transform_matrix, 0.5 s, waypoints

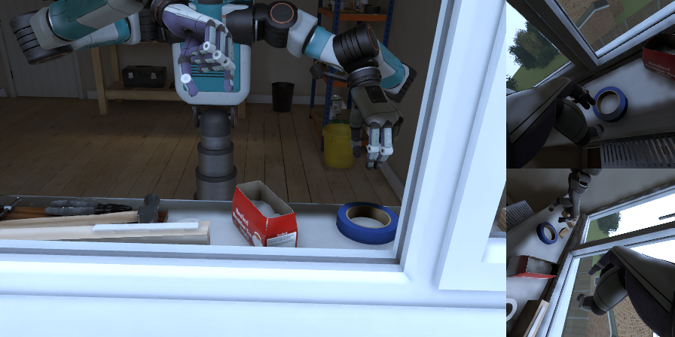R 622 62 268, 56 7 -83, 15 97 18, 24, tips 15 18 122, 15 77 123, 6 36 87, -9 32 78, -18 32 70. L 542 347 118, 0 0 -100, -94 -33 0, 40, tips 15 -19 122, 23 -75 123, 7 -75 123, -8 -31 78, -19 -32 71. Camera 1270 138 419, -91 -1 -41, -2 100 2
right matrix: -0.818 0.148 0.556 0.622 0.224 0.972 0.072 0.062 -0.529 0.183 -0.828 0.268; gripper: 0.024; thumb: 0.015 0.018 0.122; index: 0.015 0.077 0.123; middle: 0.006 0.036 0.087; ring: -0.009 0.032 0.078; little: -0.018 0.032 0.070
left matrix: 0.335 -0.942 0.004 0.542 -0.942 -0.335 -0.003 0.347 0.004 -0.002 -1.000 0.118; gripper: 0.040; thumb: 0.015 -0.019 0.122; index: 0.023 -0.075 0.123; middle: 0.007 -0.075 0.123; ring: -0.008 -0.031 0.078; little: -0.019 -0.032 0.071

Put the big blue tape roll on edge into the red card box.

right matrix: -0.669 -0.389 0.634 0.626 -0.266 0.921 0.285 0.133 -0.695 0.022 -0.719 0.250; gripper: 0.025; thumb: 0.015 0.017 0.122; ring: -0.009 0.031 0.077
left matrix: 0.445 -0.896 -0.002 0.566 -0.896 -0.445 -0.002 0.326 0.001 0.002 -1.000 0.060; gripper: 0.041; thumb: 0.015 -0.020 0.122; ring: -0.009 -0.031 0.078; little: -0.018 -0.032 0.071
